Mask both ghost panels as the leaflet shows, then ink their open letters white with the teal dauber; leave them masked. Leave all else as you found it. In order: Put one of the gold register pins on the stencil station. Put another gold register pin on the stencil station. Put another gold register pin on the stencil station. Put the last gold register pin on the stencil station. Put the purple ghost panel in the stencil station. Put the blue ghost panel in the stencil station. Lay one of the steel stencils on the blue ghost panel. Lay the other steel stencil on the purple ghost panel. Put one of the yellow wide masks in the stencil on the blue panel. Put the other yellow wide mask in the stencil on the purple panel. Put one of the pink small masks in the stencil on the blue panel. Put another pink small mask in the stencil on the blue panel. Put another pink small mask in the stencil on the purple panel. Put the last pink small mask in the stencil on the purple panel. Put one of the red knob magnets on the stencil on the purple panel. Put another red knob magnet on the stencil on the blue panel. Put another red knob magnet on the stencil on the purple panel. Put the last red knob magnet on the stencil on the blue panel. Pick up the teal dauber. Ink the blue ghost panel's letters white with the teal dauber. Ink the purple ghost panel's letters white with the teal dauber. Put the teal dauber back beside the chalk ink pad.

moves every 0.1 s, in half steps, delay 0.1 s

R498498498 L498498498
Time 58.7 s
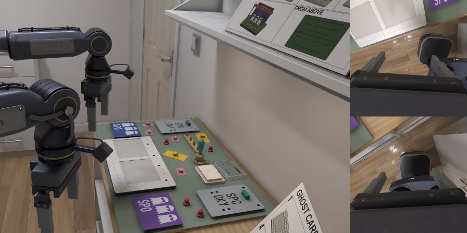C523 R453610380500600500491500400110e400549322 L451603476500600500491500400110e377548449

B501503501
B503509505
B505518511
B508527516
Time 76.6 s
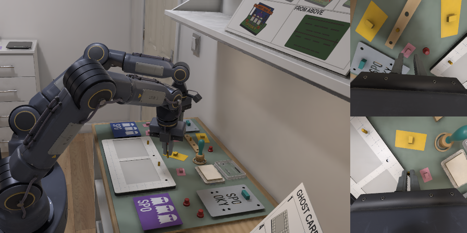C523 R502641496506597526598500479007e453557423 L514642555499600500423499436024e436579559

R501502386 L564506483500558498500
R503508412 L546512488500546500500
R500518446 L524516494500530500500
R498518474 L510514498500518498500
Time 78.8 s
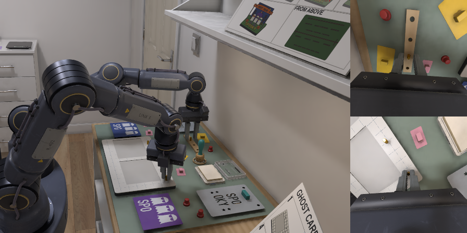C523 R503648477505597525598500479007e449556413 L525650552500600500405500469024e447591553

hold
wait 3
L496498500
hold
L496498500
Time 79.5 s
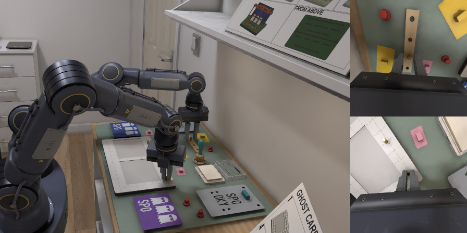C523 R503648477505597525598500479007e449556413 L525650552500600500405500470024e447591553

hold
hold
R498500500500500500518 L498498500500500500483
hold
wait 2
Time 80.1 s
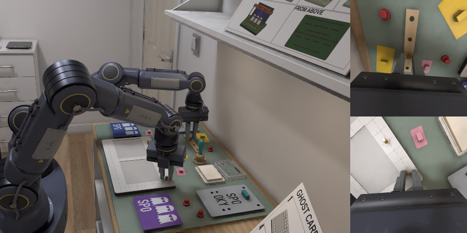C523 R503648477505597525598500479022e449556413 L525650552500600500405500470010e447591553

hold
hold
L496500500500500500497
hold
hold
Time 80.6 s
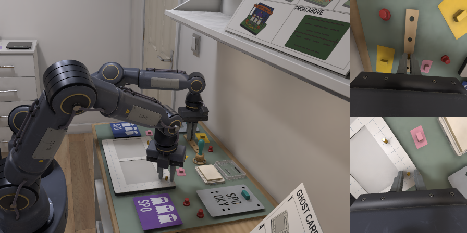C523 R503648477505597525598500479025e449556413 L525650552500600500405500470007e446591553

R498484500500500500540 L496478500500498500500
R498470496498498500540 L492458494500492500500
R492468472494488498540 L468454466500470498500
R488476446488476498540 L441468437500448500500e452432516
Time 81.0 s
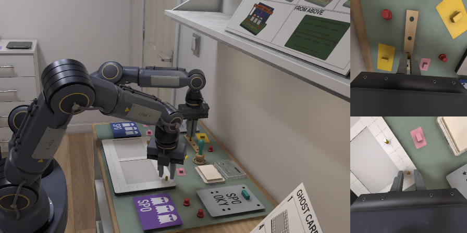C523 R503645476505597525598500480025e448556413 L524645552500600500406500467007e446589552

R485486422484468500540 L423482421500438500500e444426512
R483498410482464500540 L419494415500434500500
R483504406482464498540 L417498411498432500500
R485504408482464498534 L419498411498432500500
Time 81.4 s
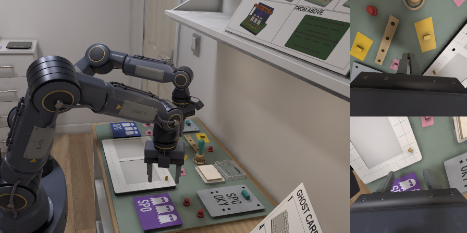C523 R500642461501599515600498502076e442554408 L510641536500600501429501430007e434573554

R487506420482470500500 L423500419498438500500
R489510438486476500500 L435504431498446500500
R492512460490482500500 L454512452500460502500
R494514478494488500500 L474520474500476502500
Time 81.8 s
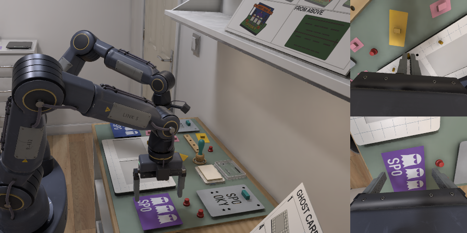C523 R498644443500600503597499525110e437552405 L493642518501600500468500405007e424562549

R496510492496494500500 L488516490498488500500
hold
hold
hold
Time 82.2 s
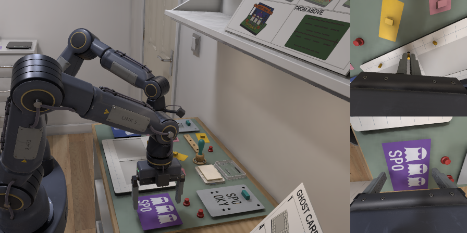C523 R497646440500600500595500531110e437552405 L490645515500600500479500402007e423561548

hold
hold
R500508500 L500502500
R500516500 L500506500
R498518500 L498508500
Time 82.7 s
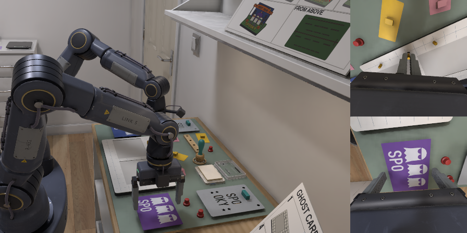C523 R497648440500600500595500531110e437553405 L491645515500600500479500402007e423561548

R498514500 L498508500
R498512500 L498508500
R498510500 L498510502
R498506500 L498512500
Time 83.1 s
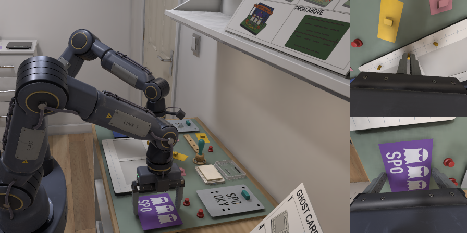C523 R497651440500600500595500531110e439553405 L490647515500600500479500402007e424562548

R498502500 L498508500
hold
L498500500
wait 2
R498498500500500498490 L498500500500500500517
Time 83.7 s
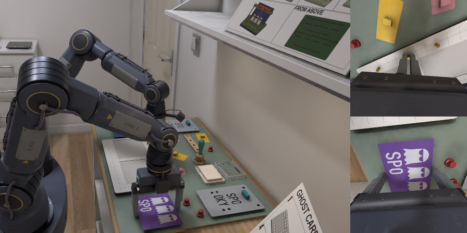C523 R497652440500600500595500531110e439553405 L490649515500600500479500402007e425562548

hold
hold
hold
hold
